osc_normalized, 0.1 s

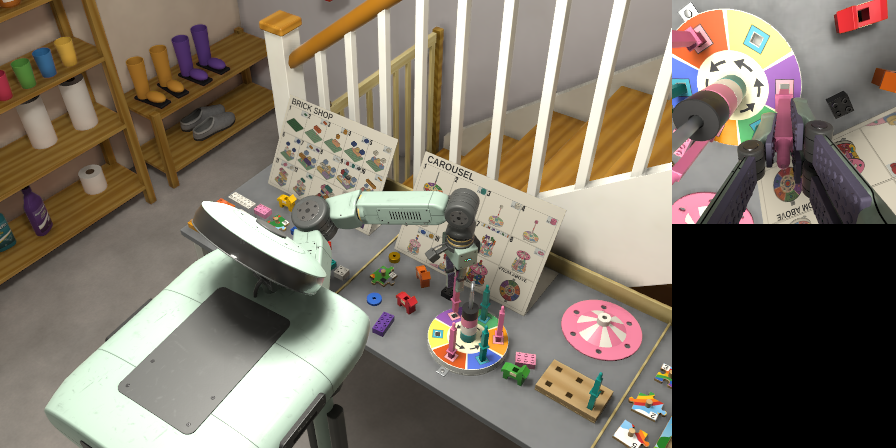R 645 -146 151, 1 -1 -100, 58 81 0, 11. Base. Camera -459 -636 1448, 59 45 -67, 56 -82 -6

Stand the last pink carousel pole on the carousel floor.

[-0.001, -0.003, -0.006, 0.000, 0.000, 0.000, 1.00, 0.000, 0.000, 0.000]
